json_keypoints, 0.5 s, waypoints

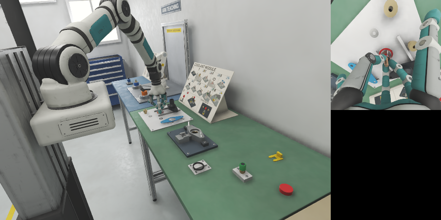R 458 463 53, 1 0 -100, 100 3 1, 10, tips 0 -12 147, 108 -35 133, 8 11 147, -8 10 147, -113 -37 129. Base. Camera 161 -628 515, 27 88 -40, 94 -33 -11
{"arm": {"points": [456.9, 463.3, 173.2, 442.9, 462.9, 53.0, 473.0, 463.8, 53.3], "thumb": [0.0, -12.4, 146.8], "index": [108.3, -35.1, 133.3], "middle": [8.2, 11.3, 146.8], "ring": [-7.7, 10.4, 147.0], "little": [-112.8, -36.7, 128.8]}, "base": [0.0, 0.0, 0.000]}

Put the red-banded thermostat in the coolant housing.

{"arm": {"points": [456.9, 463.2, 173.2, 447.9, 463.0, 53.1, 467.9, 463.6, 53.3], "thumb": [0.0, -6.1, 143.5], "index": [106.3, -34.1, 135.4], "middle": [4.9, 6.7, 143.6], "ring": [-3.3, 5.6, 143.9], "little": [-106.7, -34.7, 133.9]}, "base": [-0.1, 0.1, 0.000]}
